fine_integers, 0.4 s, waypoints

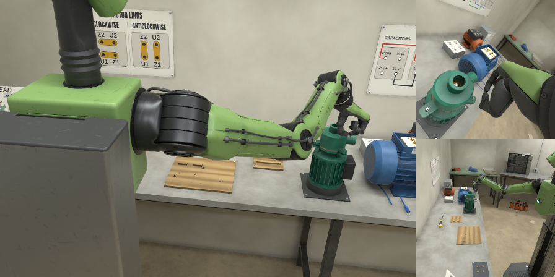R 579 -622 234, 1 -1 -100, 32 -95 1, 0, tips 17 35 107, 19 55 108, 6 45 63, -10 43 56. Base. Camera -530 -286 767, 88 10 -46, 12 -99 2
57863,-62204,23386,30913,5095,63,46,1748,3493,10660,1937,5530,10819,635,4549,6262,-983,4325,5573,0,0,0

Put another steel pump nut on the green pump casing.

57627,-62197,20941,30995,4972,-31,0,1828,4133,10320,1975,5013,10521,637,4551,6253,-982,4334,5576,21,0,-2
